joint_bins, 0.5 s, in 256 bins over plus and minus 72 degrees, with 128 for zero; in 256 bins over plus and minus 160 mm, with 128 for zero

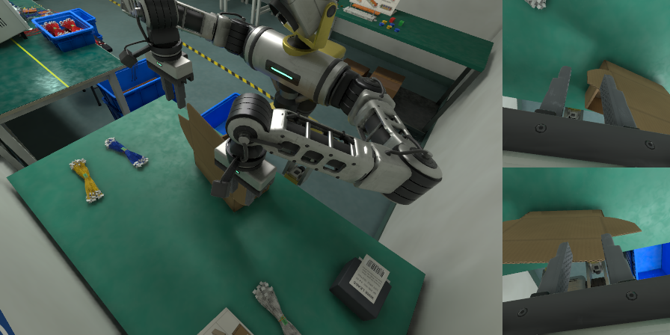R joints 113 42 -84 109 113 -104 71, 377 -150 378, 0 0 -100, 0 -100 0, 35. L joints 102 36 -82 94 101 -105 60, 455 151 339, 0 0 -100, 0 -100 0, 35. Torso joints 442. Base. Camera 676 309 787, -51 -33 -79, -64 77 9

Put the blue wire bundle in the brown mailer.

128 128 128 127 128 128 127 82 128 127 128 127 128 128 127 82 128 136 128 129
